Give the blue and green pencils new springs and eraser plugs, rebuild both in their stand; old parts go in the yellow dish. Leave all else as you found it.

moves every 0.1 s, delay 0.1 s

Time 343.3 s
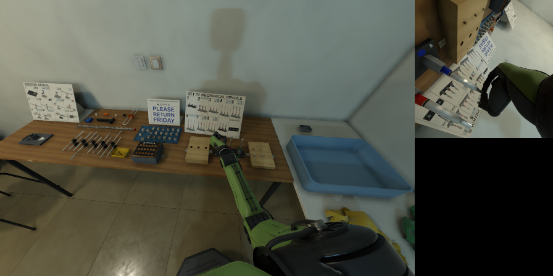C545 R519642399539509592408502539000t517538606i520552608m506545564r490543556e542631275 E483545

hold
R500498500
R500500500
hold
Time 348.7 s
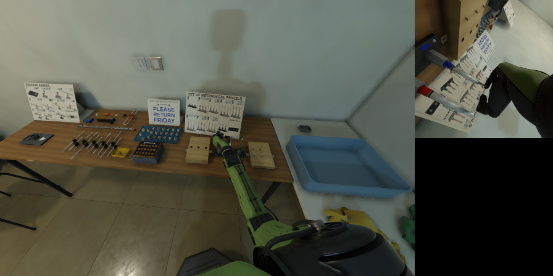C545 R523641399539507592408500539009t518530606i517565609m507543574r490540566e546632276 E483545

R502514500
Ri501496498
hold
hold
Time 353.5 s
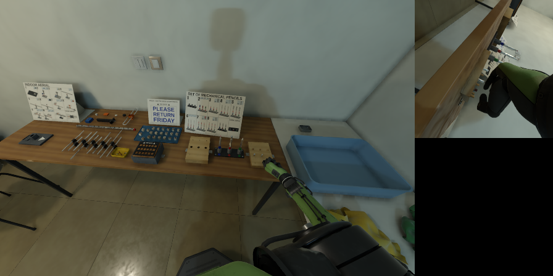C545 R596670372537522590408500538005t518533606i518562608m506543574r490540566e592616260 E483545

R499512500
R499509500500502500500
R499506500
hold
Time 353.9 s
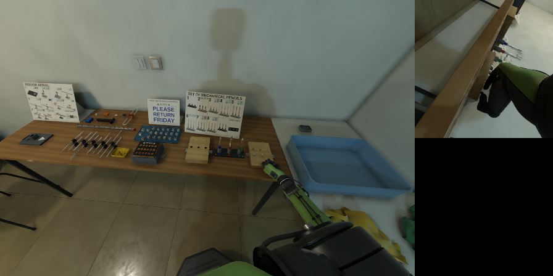C545 R596675371540523589409500541005t518533606i518562608m506543574r490540566e589618262 E483545

R500500500
Rt500504500i500496500
Rt500505500i500495500
Ri500495500
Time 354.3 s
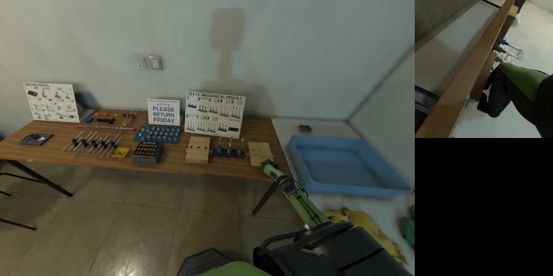C545 R596675372540522589409500541003t518534606i518560608m506543574r490540566e588619262 E483545

Ri501495500
Ri501495500
Rt500496500i501495500
Rt500498499i500499499
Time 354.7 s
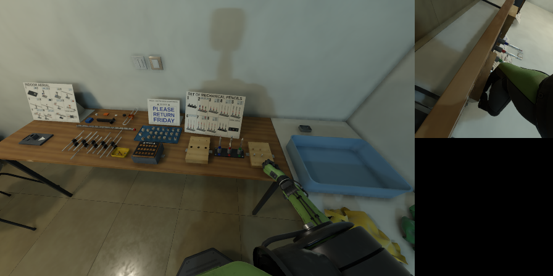C545 R596675372540522589409500541000t518537607i519555609m506543574r490540566e588619262 E483545

Rt500503498i500496497m500500498r500500498
Rt500504499i500497498m500500497r500500497
Rm500500497
Rm500500497r500500497
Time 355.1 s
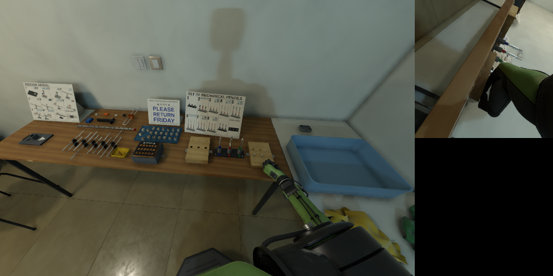C545 R596675372540522589409500541000t517536606i519553608m506543572r490540564e588619262 E483545

Rm500500497r500500497
Rm500500497
Rr500501498
hold
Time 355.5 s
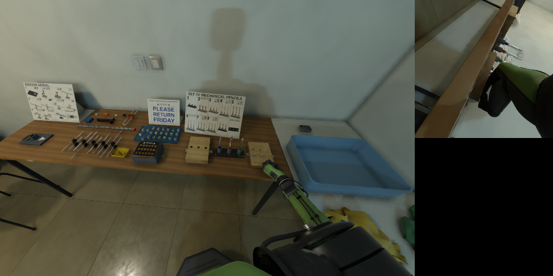C545 R596675372540522589409500541000t517536606i519553608m506544568r490540561e588619262 E483545

hold
R500499500t500501499i500498499
R500498500
R500496500
R500495500500499500500t500503499r500500501
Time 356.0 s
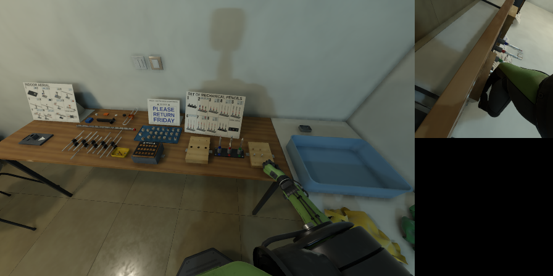C545 R596675371540523589409500541000t517536606i519553608m506543568r490541560e589619262 E483545

R500493500
R500492500500499500500
R500491500500498500500
R500492499500498500500
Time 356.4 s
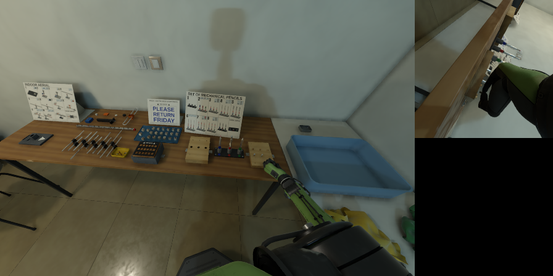C545 R596672372539523589408500540000t517537606i519553608m506543568r490541561e591617261 E483545

R500494500
hold
hold
hold
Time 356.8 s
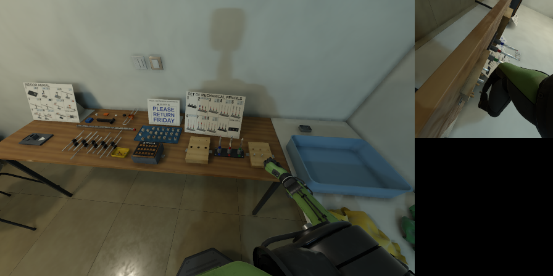C545 R596670372537523590408500538000t517537606i519553608m506543568r490541561e593616260 E483545

R498492500500498500500t501505498i501495497
R495483502500497500500t501508496i502491495r500500499
R489474506501496499500t502511494i503489493m500501498r500501497
R481469511501496499500m500500497
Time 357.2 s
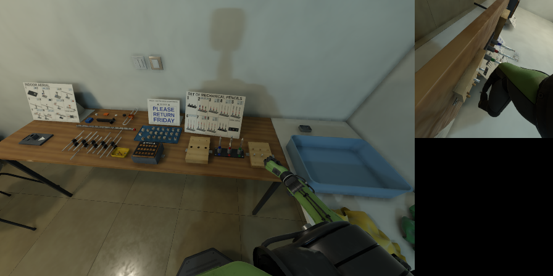C545 R595665372534523591406500535000t517537606i519553608m506543568r490541560e595614259 E483545

R473465515502496499500t502512493i503488492r500501497
R468463517504497499500m500500497r500501498
R466463518506498498500m500501498
R464466518506499497500t502513493i503487491
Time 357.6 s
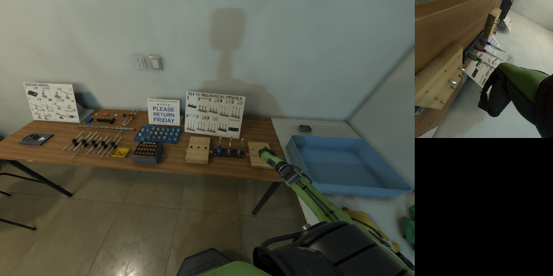C545 R583650379530518594405500531000t518537606i519553608m506544564r490543557e598611260 E483545

R461474520506503498500t502516491i504485489m500501499
R458482523506506498500t502518489i504483487
R457491523505507498500t502516491i504485490r500500499
R460497521503506499500t501512493i502489492
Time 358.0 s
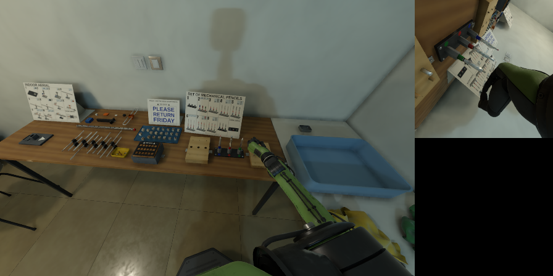C545 R567640388536509593407501536000t518537607i519553608m506545563r490543556e590617264 E483545

R467500517501504499500
R474500513500503500500
R482500509500502500500
R488500506
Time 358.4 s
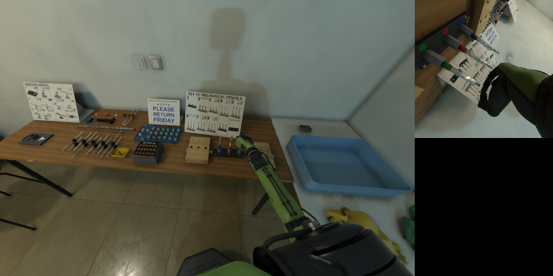C545 R554640395542507591409501542000t518537607i520552608m506545563r490543555e573625270 E483545

hold
hold
hold
R500500499
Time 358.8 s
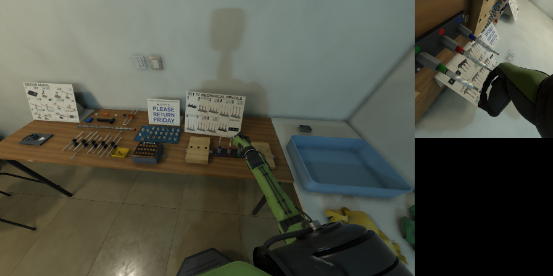C545 R552640396542507591409501542000t518537607i520552608m506545563r490543555e570627272 E483545

hold
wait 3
R500501500
hold
R500501500
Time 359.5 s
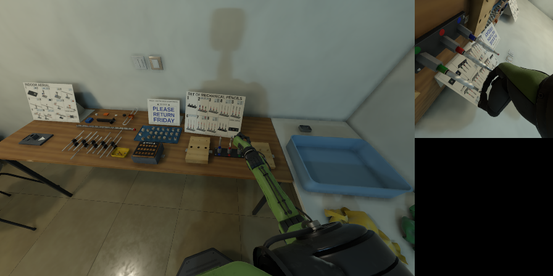C545 R552640396542507591409501542000t518537607i520552608m506545563r490543555e570627272 E483545

hold
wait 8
R499500499499500500500
R498500499
R498500499499500500500
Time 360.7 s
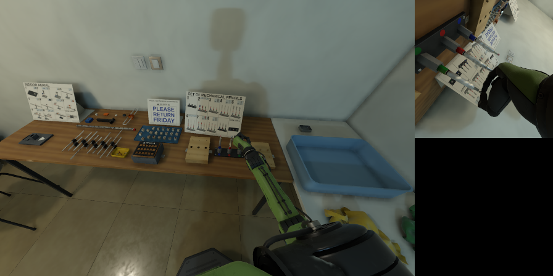C545 R552640396542508590409501542000t518537607i520552608m506545563r490543555e570627271 E483545

hold
R499501500
R500502500
R500502500
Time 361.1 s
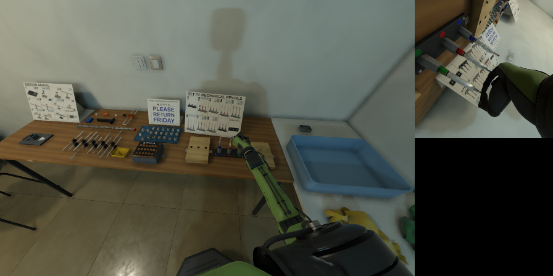C545 R551641396542508590409501542000t517537606i520552608m506545563r490543555e569627271 E483545

R500502500
R500503500
hold
R500503500t503514492i502486490
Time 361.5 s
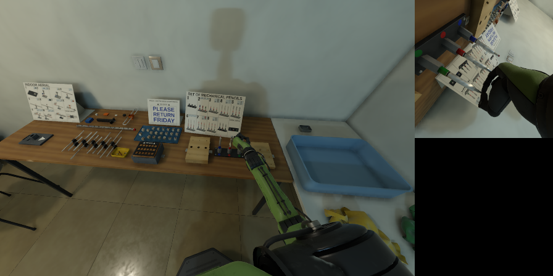C545 R551641396542508590409501542000t517537606i520552608m506545563r490543555e569627271 E483545

Rt503517490i502484488
Rt504519488i503483486
Rt505521486i505481484
Rt505523484i505479482
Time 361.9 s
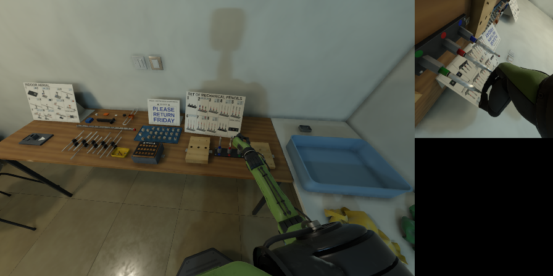C545 R551641396542508590409501542000t517537607i519553609m506545563r490543555e569627271 E483545

Rt505524483i505478481
hold
hold
hold
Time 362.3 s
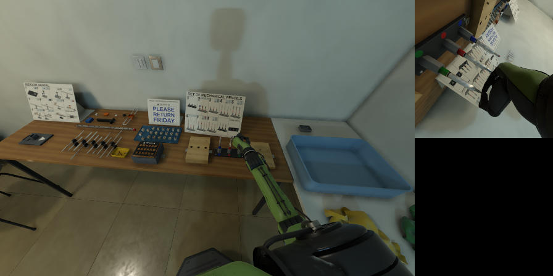C545 R551641396542508590409501542000t517537607i519553609m506545563r490543555e569627271 E483545

R500501502
hold
hold
R500501502
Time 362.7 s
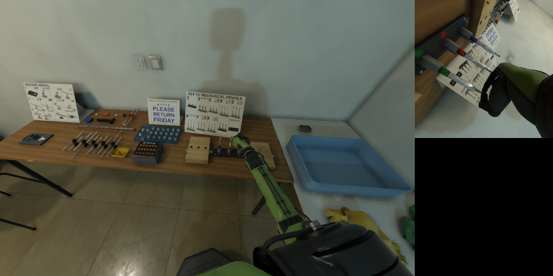C545 R551641396542508590409501542000t517537607i519553609m506545563r490543555e569627272 E483545

hold
R500502501
R500503501
R500504501
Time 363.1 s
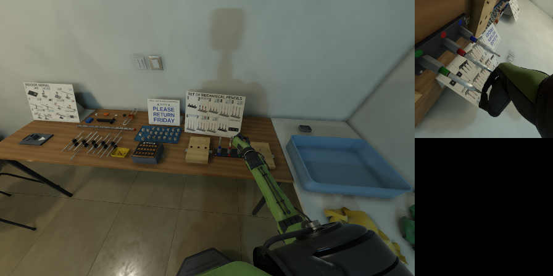C545 R551641396542508590409501542000t517537607i519553609m506545563r490543555e569627272 E483545

R500504501
hold
R501504501
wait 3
R501504501499500502500
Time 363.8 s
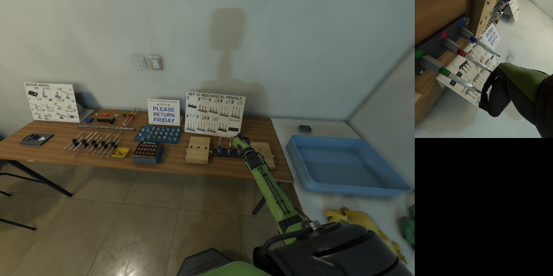C545 R551641396542508590409501542000t517537607i519553609m506545563r490543555e569627272 E483545

R501504501499500503500
R501505501499500504500
R501505501499500504500
R501506501498501504500
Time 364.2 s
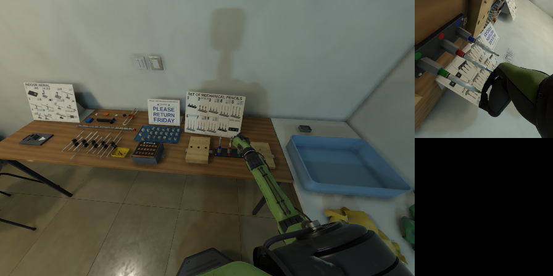C545 R551642396542510590409497542000t517537607i519553609m506545563r490543555e569627272 E483545

R501507501
R501507501499500501500
hold
hold
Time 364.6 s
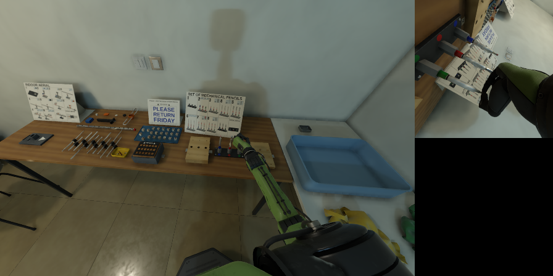C545 R551642396542511590410495542000t516537607i519553609m506545563r490543555e569627272 E483545

R502508501
R502509501
R502510501
R501511501
hold
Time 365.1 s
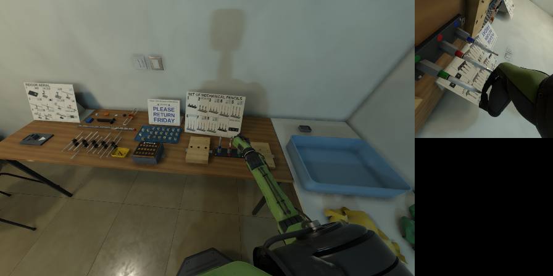C545 R552642396541511590409495542000t516537607i519553609m506545563r490543555e569627272 E483545

R502511501
hold
hold
Rt508523484i506478480
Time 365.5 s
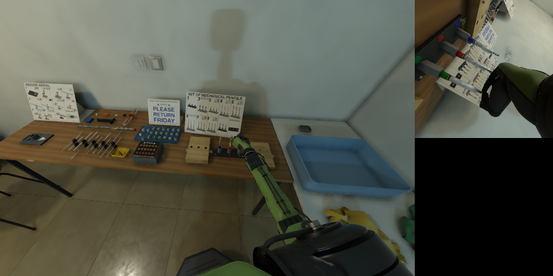C545 R552643396541511590409495542000t515538606i519553609m506545563r490543555e569627272 E483545

hold
hold
R502510501
R502511501
hold
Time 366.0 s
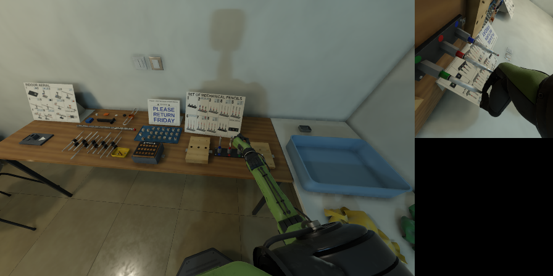C545 R552643396541511590409495542000t515538606i519553609m506545563r490543555e569627272 E483545

R502512501
hold
Rt506523484
hold
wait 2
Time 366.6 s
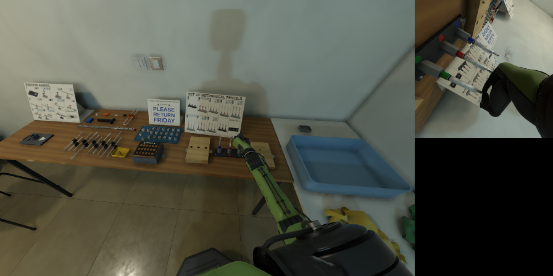C545 R552643396541511590409495542000t514539606i519553609m506545563r490543555e569627273 E483545

hold
hold
R502510502497501502500
R502510502496502504500
